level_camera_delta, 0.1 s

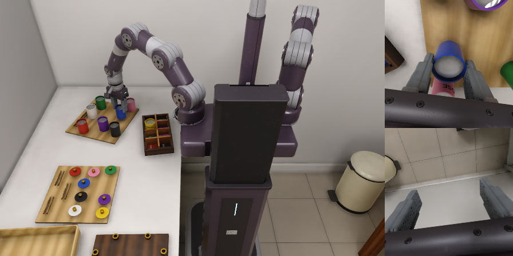R 455 959 1244, 0 100 0, -100 0 -1, 94. L -349 991 1253, 0 100 -1, -88 0 47, 48. Base. Camera 1072, 1 67 74, 100 -1 0

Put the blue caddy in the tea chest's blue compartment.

R500500500500500500500 L524473494500500500494 B500500500
